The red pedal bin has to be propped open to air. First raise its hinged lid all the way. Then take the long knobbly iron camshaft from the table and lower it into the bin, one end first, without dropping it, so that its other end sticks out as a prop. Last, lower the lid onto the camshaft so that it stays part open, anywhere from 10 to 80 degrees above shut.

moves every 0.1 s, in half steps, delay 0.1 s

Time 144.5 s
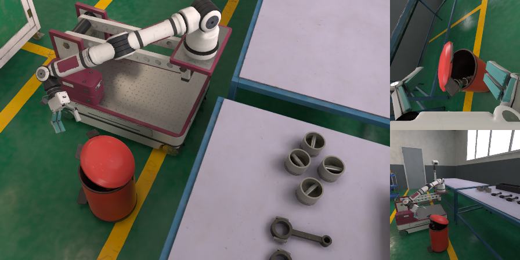C554 R401824476544548424429571503119e452760536

R498496504
hold
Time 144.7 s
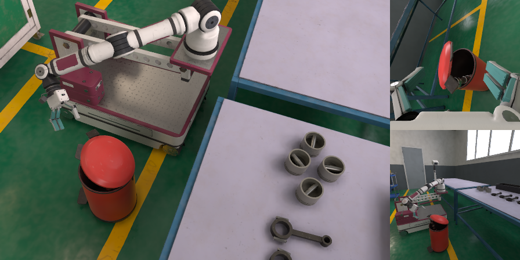C554 R399824478545548424429571503119e452760538

hold
hold
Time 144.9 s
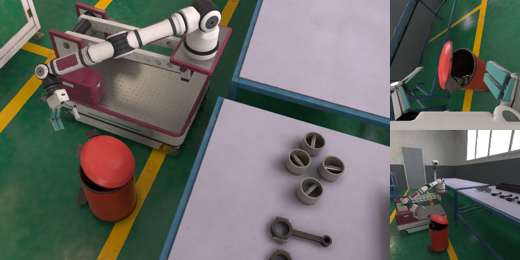C554 R400824478545547424429571503119e452760538

hold
hold
R499498502
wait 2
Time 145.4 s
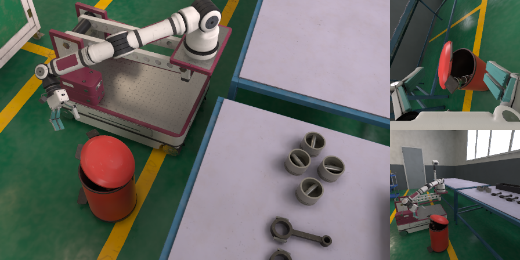C554 R400824478545547424429571503119e452760538

hold
hold
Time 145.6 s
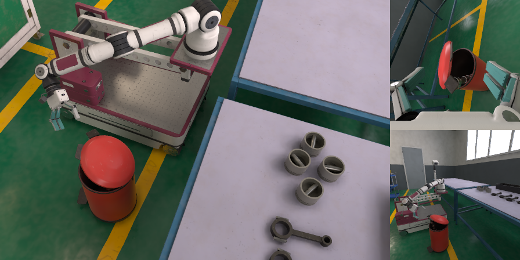C554 R400824478545547424429571503119e452761538

hold
hold
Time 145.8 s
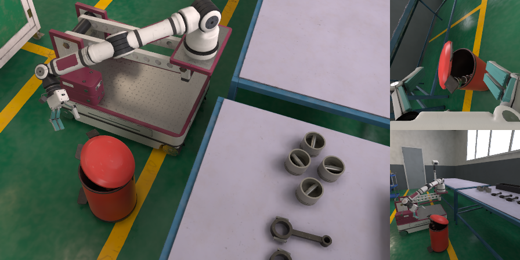C554 R400824478545547424429571503119e452761538

hold
hold
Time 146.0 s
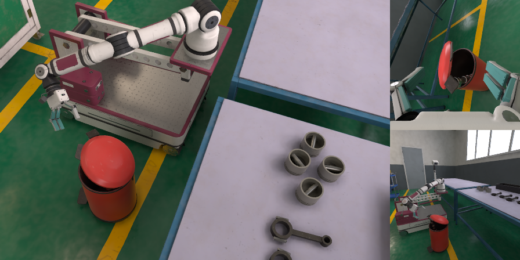C554 R400824478545547424429571503119e452761538

done
